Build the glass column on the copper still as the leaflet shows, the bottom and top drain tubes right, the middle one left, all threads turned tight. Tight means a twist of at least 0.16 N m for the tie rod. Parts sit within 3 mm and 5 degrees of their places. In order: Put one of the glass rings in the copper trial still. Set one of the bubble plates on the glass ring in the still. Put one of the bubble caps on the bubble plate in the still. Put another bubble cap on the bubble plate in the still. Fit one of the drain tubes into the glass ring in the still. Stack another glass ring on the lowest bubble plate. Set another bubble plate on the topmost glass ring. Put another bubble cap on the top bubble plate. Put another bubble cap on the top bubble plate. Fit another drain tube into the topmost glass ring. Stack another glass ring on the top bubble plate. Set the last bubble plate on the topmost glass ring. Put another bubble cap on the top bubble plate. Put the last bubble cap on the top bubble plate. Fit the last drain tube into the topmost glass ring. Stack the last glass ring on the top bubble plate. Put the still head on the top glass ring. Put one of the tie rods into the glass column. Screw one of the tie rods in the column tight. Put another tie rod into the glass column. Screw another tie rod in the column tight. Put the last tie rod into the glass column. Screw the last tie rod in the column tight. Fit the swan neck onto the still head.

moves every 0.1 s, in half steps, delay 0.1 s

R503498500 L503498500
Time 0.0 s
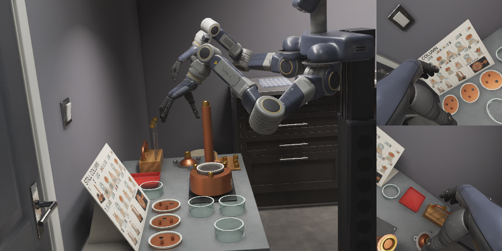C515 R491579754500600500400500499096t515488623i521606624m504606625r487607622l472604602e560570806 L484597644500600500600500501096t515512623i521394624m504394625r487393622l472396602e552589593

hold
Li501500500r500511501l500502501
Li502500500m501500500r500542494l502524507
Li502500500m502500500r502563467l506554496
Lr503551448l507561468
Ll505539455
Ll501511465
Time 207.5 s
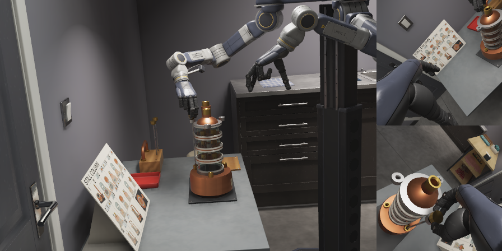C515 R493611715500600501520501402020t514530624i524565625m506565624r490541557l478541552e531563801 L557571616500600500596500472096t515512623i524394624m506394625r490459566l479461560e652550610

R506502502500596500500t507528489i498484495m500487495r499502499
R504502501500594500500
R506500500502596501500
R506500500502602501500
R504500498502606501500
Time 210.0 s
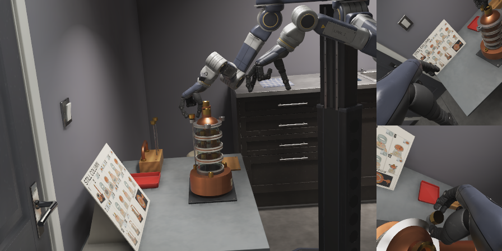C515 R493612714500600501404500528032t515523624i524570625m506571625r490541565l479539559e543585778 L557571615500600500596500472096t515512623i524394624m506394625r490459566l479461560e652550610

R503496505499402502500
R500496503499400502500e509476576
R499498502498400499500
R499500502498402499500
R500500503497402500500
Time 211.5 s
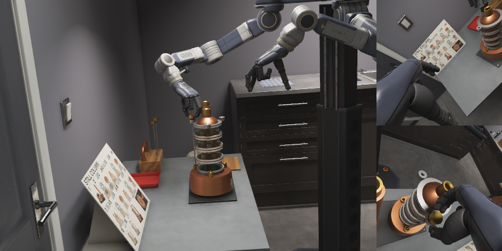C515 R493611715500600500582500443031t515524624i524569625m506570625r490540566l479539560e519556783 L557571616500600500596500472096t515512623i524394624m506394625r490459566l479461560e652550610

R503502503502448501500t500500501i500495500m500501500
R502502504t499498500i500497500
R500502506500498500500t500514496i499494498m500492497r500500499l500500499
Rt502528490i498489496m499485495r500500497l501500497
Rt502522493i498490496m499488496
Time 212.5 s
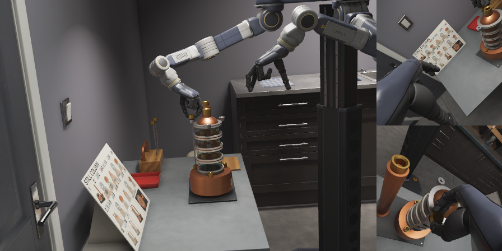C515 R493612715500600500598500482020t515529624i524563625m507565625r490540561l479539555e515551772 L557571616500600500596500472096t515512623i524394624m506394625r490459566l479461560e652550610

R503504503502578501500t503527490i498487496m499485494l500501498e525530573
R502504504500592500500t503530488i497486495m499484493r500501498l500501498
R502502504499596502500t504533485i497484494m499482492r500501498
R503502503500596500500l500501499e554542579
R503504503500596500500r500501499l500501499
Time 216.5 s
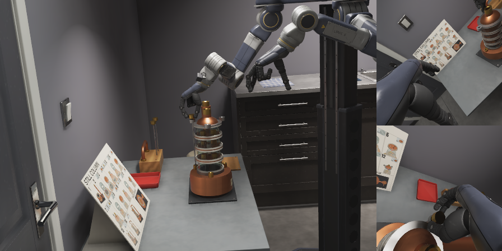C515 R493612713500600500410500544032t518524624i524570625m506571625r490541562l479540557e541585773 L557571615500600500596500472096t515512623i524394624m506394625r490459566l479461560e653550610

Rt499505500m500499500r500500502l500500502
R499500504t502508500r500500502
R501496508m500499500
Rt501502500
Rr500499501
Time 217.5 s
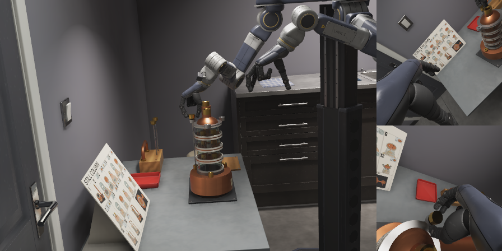C515 R493612715500600500410500543033t515523624i524571626m506571625r490540566l478540559e542585774 L557571616500600500596500472096t515512623i524394624m506394625r490459566l479461560e652550610

R500474503
R496464515500496500500
R487462531500492500500t500496500i500504500m500504500
R474474556500484500500t500495500i500505500m500505500
R462490580500478500500e524502567
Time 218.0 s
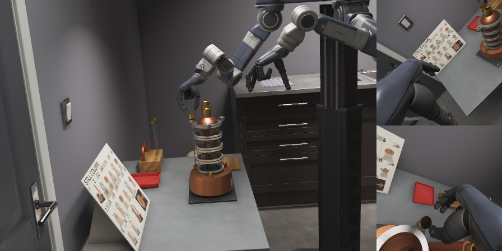C515 R491604719500600500408500539036t515521624i524573626m506573625r490540566l478540559e539583777 L557571615500600500596500472096t515512623i524394624m506394625r490459566l479461560e652550610

R457506592500474500500e538504576
R454516595499474502500e549506572
R453520594499474502500
R454522592500472503500
R454524592500474503500
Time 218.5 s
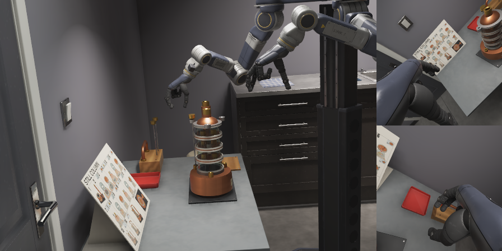C515 R479606742500600499402500518042t515518624i524576626m506575625r490540566l478540559e550584796 L557571616500600500596500472096t515512623i524394624m506394625r490459566l479461560e652550610

R454526592499474502500e530490546
R454526592499474502500e518480547
R454524592500474503500
R454524592500472503500
R454526592502472501500
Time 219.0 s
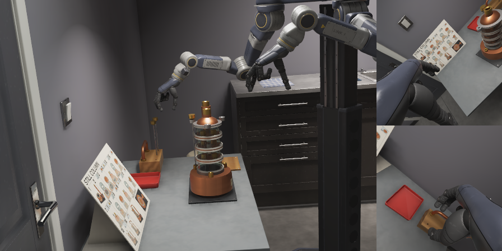C515 R465614767499600499400499492042t515518624i524576626m506575625r490540566l478540559e559581808 L557571616500600500596500472096t515512623i524394624m506394625r490459566l479461560e652550610

R454526592502474501500
R454526592500474503500
R455526590500474503500e467464517
R458530587500474503500e455464507
R462534580500476503500e450470492
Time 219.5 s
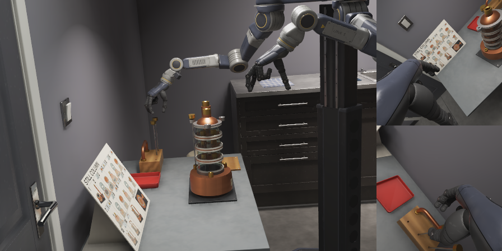C515 R450622795498600499407498464042t515518624i524576626m506576625r490540566l478540559e553572815 L557571616500600500596500472096t515512623i524394624m506394625r490459566l479461560e652550610

R469536565500480503500
R482532540500488503500
R494524516
R500512506502498501500
hold
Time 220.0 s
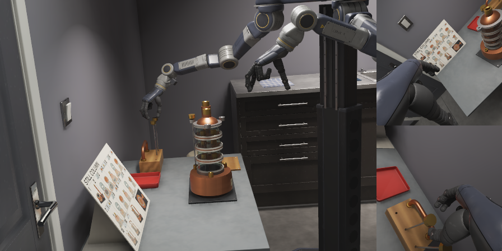C515 R444631807497600498412496453042t515518624i524576626m506575625r490540566l478540559e542567811 L557571616500600500596500472096t515512623i524394624m506394625r490459566l479461560e652550610

hold
hold
hold
R503500500
hold
R504498498
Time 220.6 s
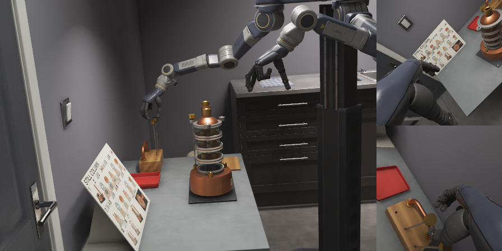C515 R444631808497600498412496453042t515518624i524576626m506575625r490540566l478540559e542567811 L557571616500600500596500472096t515512623i524394624m506394625r490459566l479461560e652550610

hold
hold
hold
R503504500
R504512501
R504520501
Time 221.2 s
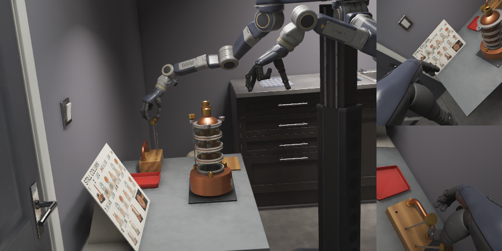C515 R444632807497600499412496453042t515518624i524576626m506575625r490540566l478540559e542567811 L557571616500600500596500472096t515512623i524394624m506394625r490459566l479461560e652550610

R503524500
R503522500
R503514500500500500500
R503506500
hold
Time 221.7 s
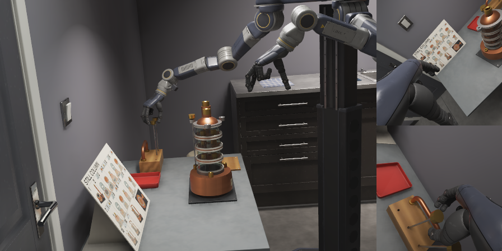C515 R444638808497600498412497453042t515518624i524576626m506576625r490540566l478540559e540568808 L557571616500600500596500472096t515512623i524394624m506394625r490459566l479461560e652550610

hold
Rt500506500i500495500m500496500
Rt500514500i500487500m500488500
Ri500487500
Rt500505500i500493500m500490500
Rm500500499
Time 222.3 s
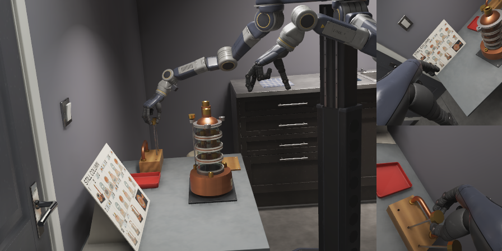C515 R444638807497600498412497453023t514528625i524566626m506566625r490540566l478540559e540568808 L557571616500600500596500472096t515512623i524394624m506394625r490459566l479461560e652550610

Rt502514496i498493498m500495498r500500499l501500499
Rt503528490i498487495m499490495r500500497l501500498
Rt505535484i497482493m499485493l501500497
R503496500t504534485m499485493r500500497
R503484500i497481493m500484493r500500497l501500498
R503466500l500500498
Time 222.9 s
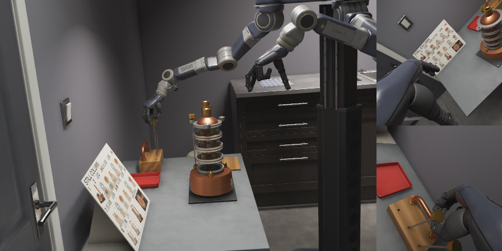C515 R444638807497600498412497453019t515531624i524564626m505565625r490540563l479540556e540568808 L557571616500600500596500472096t515512623i524394624m506394625r490459566l479461560e652550610

R503438500r500500497l500500498
R503414500t504531487l500500498e511478533
R504398495t504530488i496483494m499485494r500501497l500501498e510470537
R504394485t504529488m499486494l500501498
R505400463498496499500t504528489r500501498l500501498
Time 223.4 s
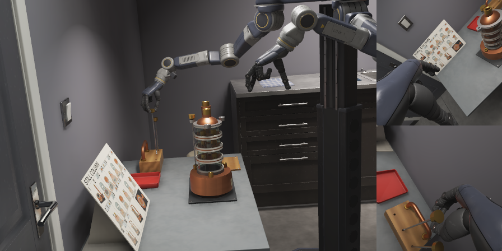C515 R444620807497600499412496453019t515530624i525564626m506565625r490540559l479540553e544564816 L557571616500600500596500472096t515512623i524394624m506394625r490459566l479461560e652550610

R505412439500492500500t503527490i497484495m500487495r500501498
R506426419500492500500l500501499
R508436410500492500500e484482500
R509446403500490500500t503527490r500502499e480480496
R510452401500490500500t503526490i498485495e473484488
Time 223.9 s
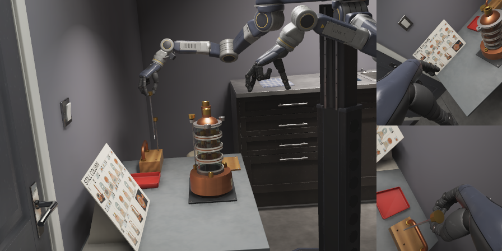C515 R445597789497600499415496447020t514530624i524564626m506565625r490541556l478542551e543559819 L557571616500600500596500472096t515512623i524394624m506394625r490459566l479461560e652550610

R508456400499490502500m500488495e470486483
R510460398499488502500e468486479
R515460398500488500500e465484476
R521460400500488500500e467484475
R527458403500490500500e468480476
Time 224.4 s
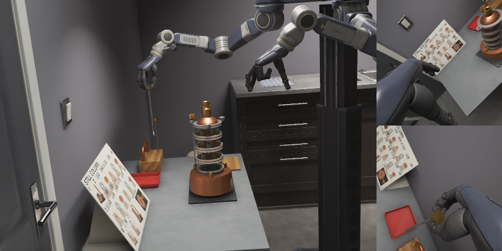C515 R447586761497600499421496439020t514530624i524564626m507565625r490543556l478542551e535555814 L557571616500600500596500472096t515512623i524394624m506394625r490459566l479461560e652550610

R534458403500490500500e469482474
R542458407499488502500e472484474
R549458411499488502500e474482475
R556458414500488500500e474480475
R561458418500488500500e473482472
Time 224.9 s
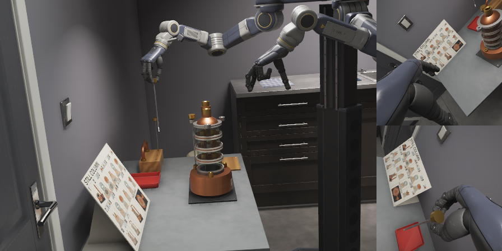C515 R457575734496600498428496431020t514530624i524564626m507565625r490543556l478542551e528550808 L557571616500600500596500472096t515512623i524394624m506394625r490459566l479461560e652550610

R567458423500490500500e476482472
R572458427500490500500e476480472
R578460432500488500500e478480474
R582462436500488500500e478478471
R583462439500490500500e477476468
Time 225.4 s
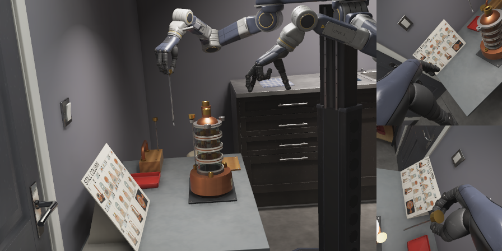C515 R476564713496600498436496423020t514530624i524564626m507565625r490543556l478542551e521544801 L557571616500600500596500472096t515512623i524394624m506394625r490459566l479461560e652550610

R583462439500490500500e475474461
R586464439500490500500e475474453
R584470440500490500500e476474448
R573480447500490500500e480478449
R560492456500492500500e485486459
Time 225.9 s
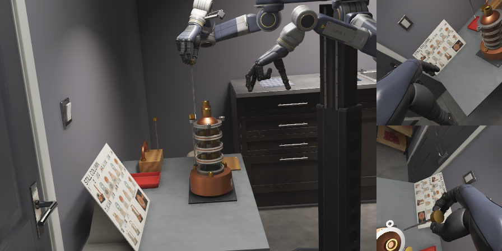C515 R497555697495600498443496418020t514530624i524564626m507565625r490543556l478542551e515537790 L557571616500600500596500472096t515512623i524394624m506394625r490459566l479461560e652550610

R539504475500494500500
R518512491
R506508500
R502502504
hold
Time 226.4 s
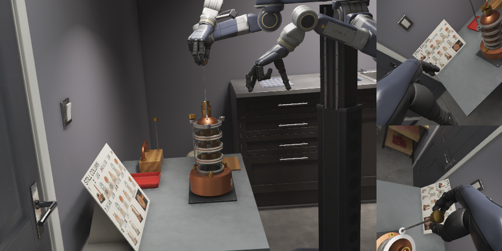C515 R508555688495600498448496415020t514530624i524564626m507565625r490543556l478542551e513536784 L557571616500600500596500472096t515512623i524394624m506394625r490459566l479461560e652550610

hold
R502498501t504526490
hold
R500498503
hold
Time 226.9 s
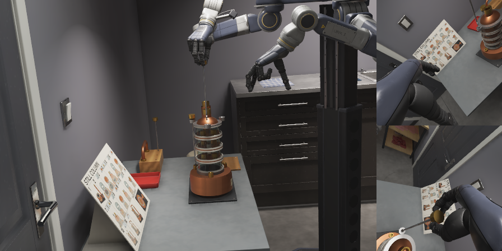C515 R508555688495600498448496415020t515530624i524564626m507565625r490543556l478542551e513536784 L557571616500600500596500472096t515512623i524394624m506394625r490459566l479461560e652550610

hold
hold
R503506503
R506514502
R506516502
R503516503
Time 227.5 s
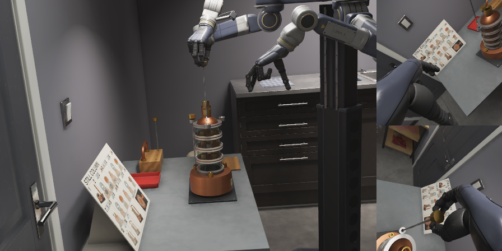C515 R508557689495600498448496415020t515530624i524564626m507565625r490543556l478542551e513537784 L557571616500600500596500472096t515512623i524394624m506394625r490459566l479461560e652550610

R500514503
R502510501
R503506503
hold
hold
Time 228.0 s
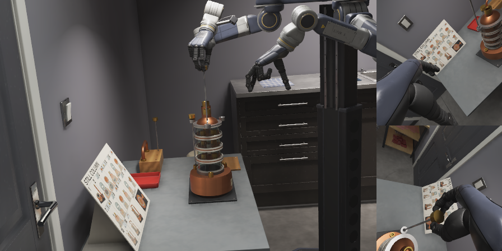C515 R508561689495600498448496415020t515530624i524564626m507565625r490543556l478542551e514540785 L557571616500600500596500472096t515512623i524394624m506394625r490459566l479461560e652550610

hold
R502510501
R502526501
R502548501
R502568501e514536512
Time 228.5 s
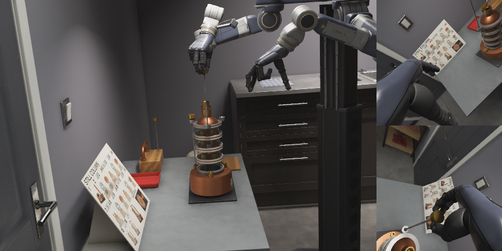C515 R508564689495600498448496415020t515530624i524564626m507565625r490543556l478542551e515542785 L557571616500600500596500472096t515512623i524394624m506394625r490459566l479461560e652550610

R503582503e518542513
R502588504e522548511
R500590503e525550511
R502590501e526548509
R503586503e526544506
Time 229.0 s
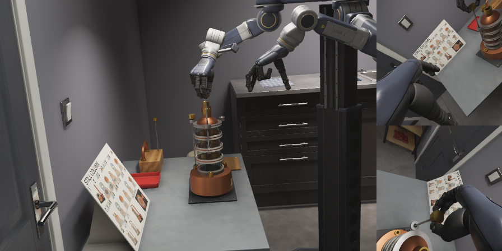C515 R508590688496600498448496415020t515530624i524564626m507565625r490543556l478542551e520554789 L557571616500600500596500472096t515512623i524394624m506394625r490459566l479461560e652550610

R503578503e525540505
R502560501e519530503
R500542503e513518500
R502532501
R502526501
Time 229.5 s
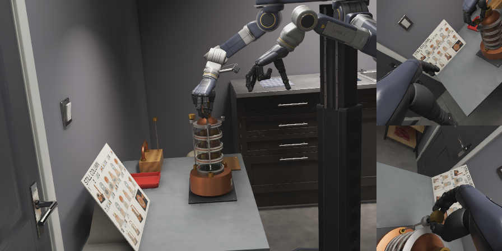C515 R508607689495600498448496415020t515530624i524564626m507565625r490543556l478542551e526564791 L557571616500600500596500472096t515512623i524394624m506394625r490459566l479461560e652550610

R500518503
R500512503
hold
R502500501
Ri497484494
hold
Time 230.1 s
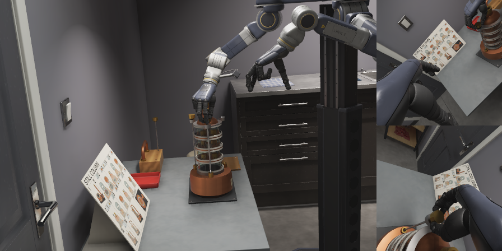C515 R508612689495600498448496415020t515530624i524564626m507565625r490543556l478542551e528566791 L557571616500600500596500472096t515512623i524394624m506394625r490459566l479461560e652550610

hold
Rt504528489m499488495e518526491
Re538554485
Re548560480
Re550558474
R500498500500500500500e551554470
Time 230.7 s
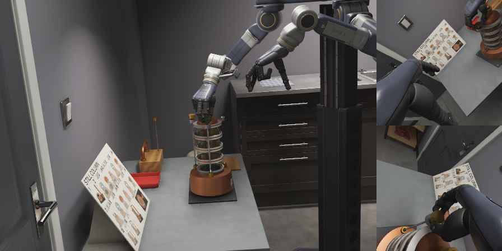C515 R508612689496600498448496415020t515530624i524564626m506564625r490543556l478542551e535576789 L557571616500600500596500472096t515512623i524394624m506394625r490459566l479461560e652550610

Re548548467
Re548542467
Re547536466
Re539528470
R502500501
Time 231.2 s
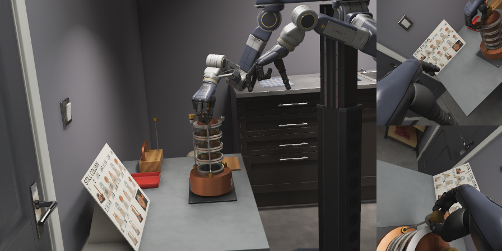C515 R508612689496600498448496415020t515529624i524564625m506564625r490543556l478542551e549589780 L557571616500600500596500472096t515512623i524394624m506394625r490459566l479461560e652550610

hold
hold
R500498500500538497500
R500498500500576497500
R500496500501588498500
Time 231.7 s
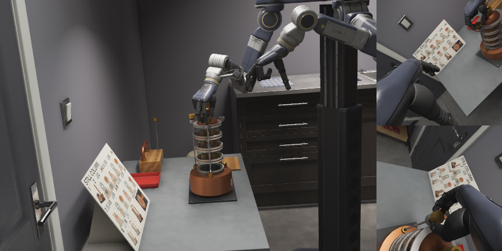C515 R508612689497600499438497422020t515530624i524564625m506564625r490543556l478542551e553591777 L557571616500600500596500472096t515512623i524394624m506394625r490459566l479461560e652550610

R500494500500590497500
R500494500498590499500
R499492502498588499500e464478434
R499492502498588499500e464472428
R499492502498584499500t503522493i498488496m500491497e472472427
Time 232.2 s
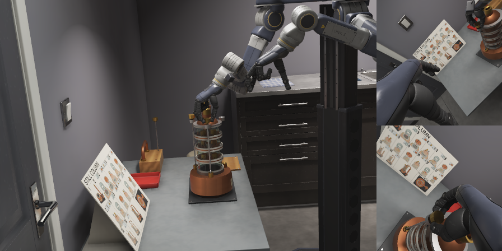C515 R508612688500600501400500494020t514529624i524563625m506564625r490543556l478542551e550590762 L557571615500600500596500472096t515512623i524394624m506394625r490459566l479461560e652550610

R499490502500552500500t501508498i499496499m500497499
R499490502499518502500t500499500i500501500m500501500
Rt501498500i500503500m500502500
Rt501498500i500504500m500503500
Rt500497500i500505500m500504500
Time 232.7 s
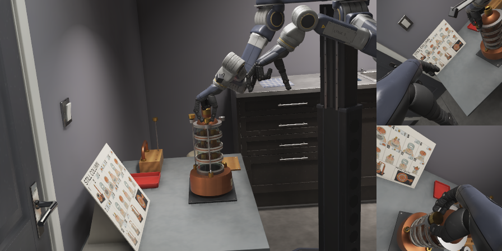C515 R507610688499600500406500534025t514526625i524565625m506566625r490543556l478542551e546586752 L557571616500600500596500472096t515512623i524394624m506394625r490459566l479461560e652550610

Rt500496500i500505500m500504500r500498504l501498502
Rt501497500m500502500l501497503
Rt501499500i499501500r500498507l501498505
Rr500500504
Rr500500502l500500503
